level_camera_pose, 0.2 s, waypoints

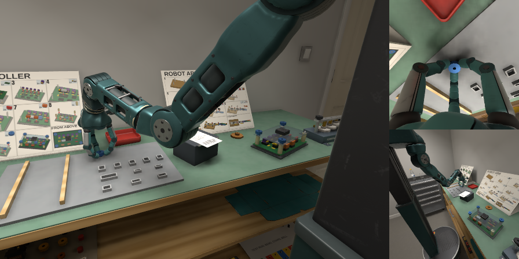R -311 341 648, 0 100 0, 71 0 -70, 21, tips 0 -18 152, 17 10 152, -15 9 152. Base. Camera 365, 1 36 93, 100 -3 0
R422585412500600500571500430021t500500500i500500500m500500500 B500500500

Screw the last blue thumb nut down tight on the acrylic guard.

R422585412500600500571500430006t500507497i492495496m510494494
